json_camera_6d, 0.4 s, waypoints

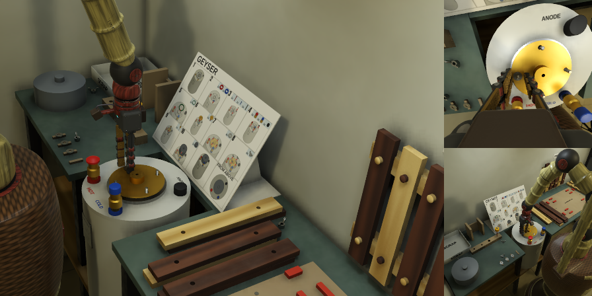R -256 40 1630, -7 84 53, 43 51 -75, 30. Base. Camera 986, 7 -84 -54
{"arm": {"position": [-0.256, 0.040, 1.630], "rotation": [0.901, -0.175, 0.397, 0.428, 0.509, -0.747], "gripper": 0.030}, "base": [0.000, 0.000, 0.000]}

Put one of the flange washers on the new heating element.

{"arm": {"position": [-0.271, 0.010, 1.623], "rotation": [0.905, -0.172, 0.390, 0.420, 0.512, -0.749], "gripper": 0.030}, "base": [-0.001, 0.001, 0.000]}
